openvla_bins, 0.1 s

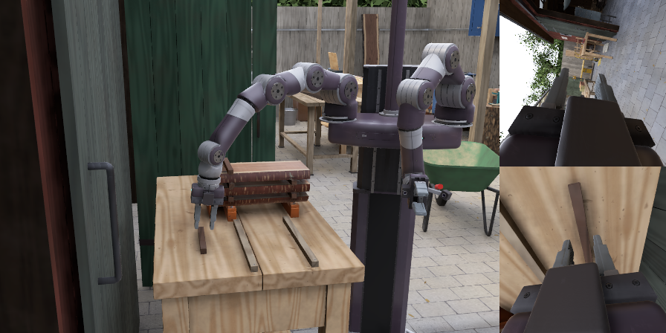R -138 176 1518, -12 96 25, -98 -8 -17, 36. L 474 100 1377, -21 27 -94, 0 96 27, 46. Base. Camera 630, 0 -96 -26

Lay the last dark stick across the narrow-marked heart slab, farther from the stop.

128 128 128 128 128 128 97 128 128 128 128 128 128 123 128 128 128
